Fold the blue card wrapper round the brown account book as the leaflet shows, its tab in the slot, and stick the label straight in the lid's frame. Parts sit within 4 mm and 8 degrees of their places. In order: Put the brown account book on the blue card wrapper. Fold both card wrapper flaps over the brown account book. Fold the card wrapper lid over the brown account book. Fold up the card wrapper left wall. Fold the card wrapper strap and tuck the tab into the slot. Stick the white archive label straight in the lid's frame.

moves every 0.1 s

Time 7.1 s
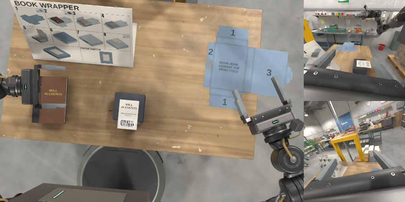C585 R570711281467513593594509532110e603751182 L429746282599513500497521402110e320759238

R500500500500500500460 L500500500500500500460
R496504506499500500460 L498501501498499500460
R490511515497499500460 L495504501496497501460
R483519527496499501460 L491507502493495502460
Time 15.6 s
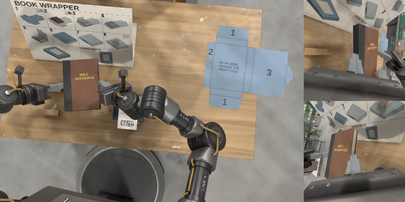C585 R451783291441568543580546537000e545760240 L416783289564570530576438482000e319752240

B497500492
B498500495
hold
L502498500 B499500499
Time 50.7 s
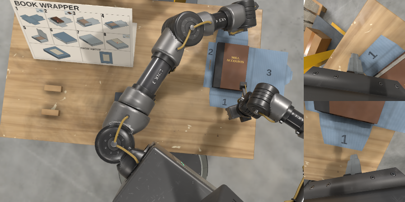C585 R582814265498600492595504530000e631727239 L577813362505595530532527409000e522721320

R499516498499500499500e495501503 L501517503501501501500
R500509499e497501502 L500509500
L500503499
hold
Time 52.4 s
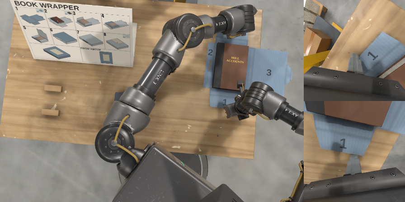C585 R582817266499599490595504530000e627720243 L576816360504595532531529410000e522723321

R500485506 L501487494
R500483508 L500484492496500500500
R500482511503500500500e500483501 L500483489492500500500
R501482515505500500500 L500485485489500501500
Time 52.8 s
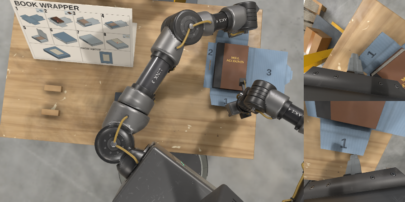C585 R583811268499600491595503530000e627715243 L576809358504596528531526409000e520718322

R501485517505499500500 L499488483486500502500
R501495518505499500500 L499498482485501502500
R502505518505500500500 L499508484485500502500
R501516515504500500500 L499519486487500501500
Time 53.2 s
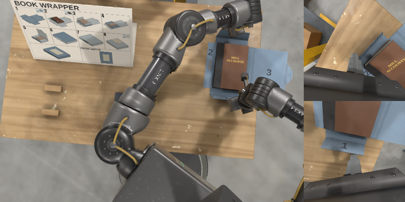C585 R583808274500600497595501530000e627712243 L575807352501599510530509405000e523717320

R501521512503500501500 L499523489490501500500
R501511511502503505500 L499513489494504494500
R502496513502507509500 L498498488496507488500
R503491514502509512500 L497491486498508484500
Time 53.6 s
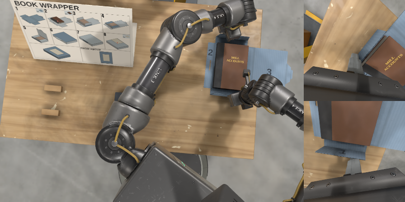C585 R584812279494600500596506526000e629716242 L575812348509600500525498403000e517720324

R501491516502509513500 L498491484499509483500
R502494516501509513500 L498493483499509483500
R502495517500509513500 L499496483499509483500
R503498517500510514500 L498499483500509483500
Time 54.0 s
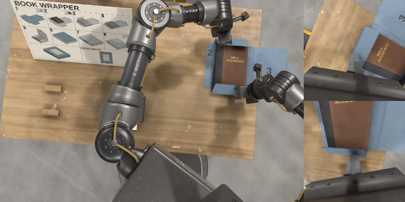C585 R585809285476597502596524514000e635719238 L574809341532595497512493401000e495722331

R502500516500509514500 L498501484500509483500
R502502515499509513500 L497502485501508483500
R502502514499508513500 L498502486502508484500
R502502511499507510500 L498501490502507487500
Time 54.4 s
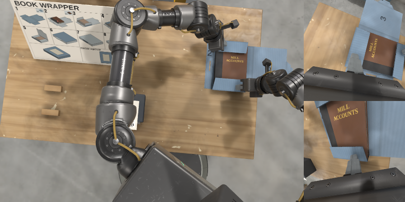C585 R585810292458591505591542501000e638725235 L573809335553585494498494400000e479728332

R502501508499505507500 L498500494503507490500
R501500506499504506500 L499500495503506492500
R501500506499503506500 L499501495503506492500
R501500506498504507500 L499501495500504491500
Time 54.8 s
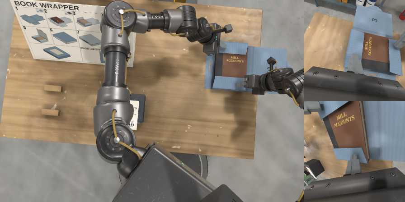C585 R586810294449586506586551495000e638728234 L573809333563577492489499401000e471732332

R501500508498505508500 L498500493497501490516
R500500505499504506500 L498500491495500493500
R500500502 L498499489495500497535
L498498487
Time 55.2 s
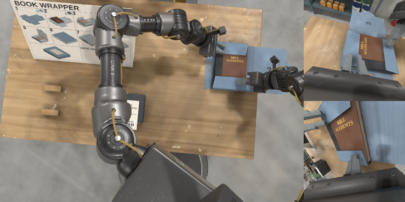C585 R586809296443582507581558489000e638730233 L572809329570570488487496401022e466735330

L498499486498500500532
L497500486498500501500
L497500488499500501524
L498500487
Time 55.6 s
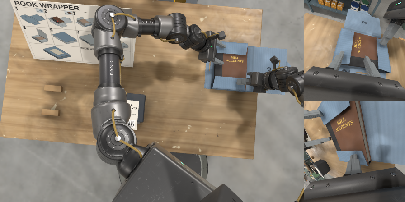C585 R586809296443582507581558490000e638730233 L571808323570570487487493401068e464736330

L498500486500500500524
L497500485
L497499486499500500523
L497499485
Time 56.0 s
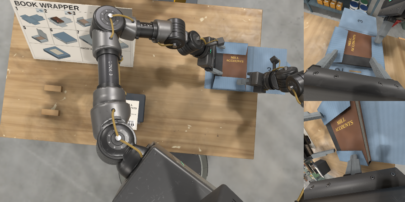C585 R586809296443582507581558490000e638730233 L570808318570570487488494401106e463736330

L498500486
L499500490
hold
L500500499
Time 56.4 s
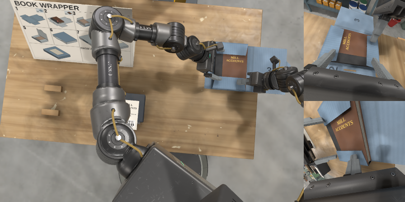C585 R586810296443582507581558490000e638730233 L569808314570570487488493401110e462737330

L500501500500500500500
L500502500503500500500
L500504500505500499500
L500506500505500499500
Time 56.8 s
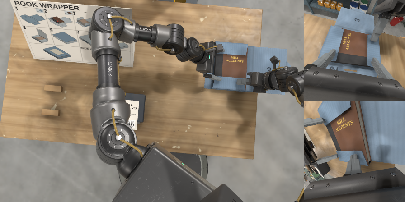C585 R586810296443582507581558490000e638730233 L569809314570570490488498401110e462738329

L500506500503500500500
hold
hold
R506492501501501500500 L500502500
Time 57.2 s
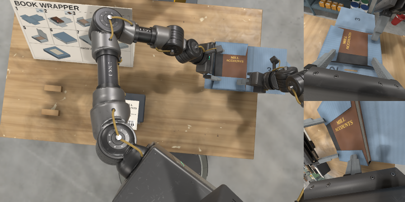C585 R586810296443582507581558490000e638730233 L569809314571570491487500401110e462738329

R513484502502502500526
R523485506506505501500
R529492510510508503500
R534497512513511504500
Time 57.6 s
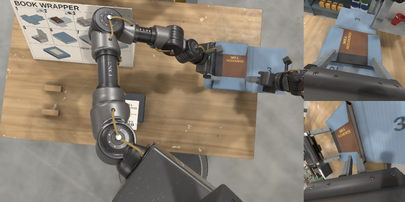C585 R596804299442579520579560489020e645729227 L569809314571570491487500401110e462738329

R535499513514511503500
R536501512514512503500
R537501512514512503500
R540503510515512503500
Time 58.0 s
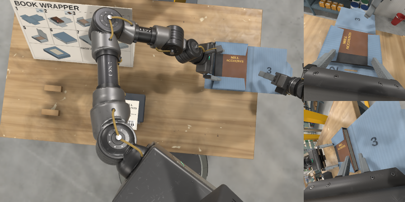C585 R611805305444570545574566489026e654735215 L569809314571570491487500401110e462738329

R541504509515511503500
R542506508514511504500
R542508508514511504500
R544510506514512503500
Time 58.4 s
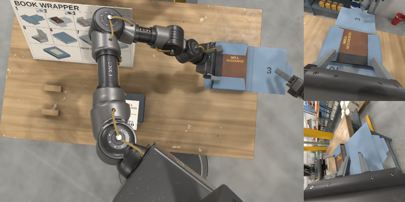C585 R628807308450556566569572491026e657744204 L569809314571570491487500401110e462738329

R545511504514512503500
R544511502514511503500
R541511501512510502500
R532508501509508502500
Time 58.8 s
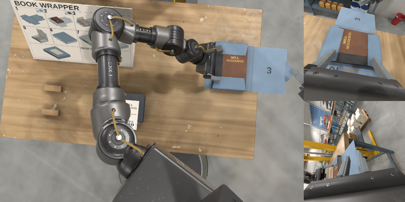C585 R646812309459541581565576495026e656753197 L569809314571570491487500401110e462738329

R521506501507506501500
R510503501
R504501500
hold
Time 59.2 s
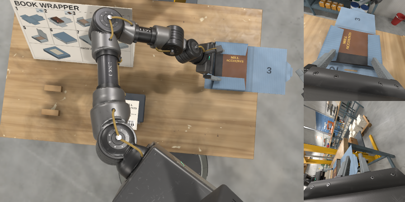C585 R650813309462537585565576496026e655756196 L569809314571570491488500401110e462738329

hold
hold
R494505501500500501500
R489509503
R487510503
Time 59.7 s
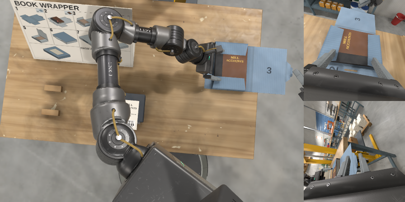C585 R647815310462537585564577496026e654757196 L569809314571570491488500401110e462738329

R490508503500499499474
R493505501499498496500
R498501501498498493500
R501500500498499495500
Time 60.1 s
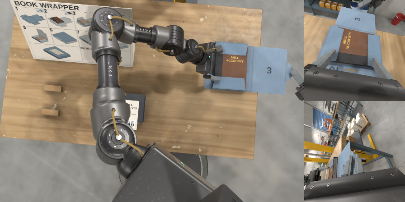C585 R645816310462541583569572496002e653757197 L569809314571570491488500401110e462738329

R500500500498499498500
R500500500498499496500
R500499500497497492500
R500499500495496488500
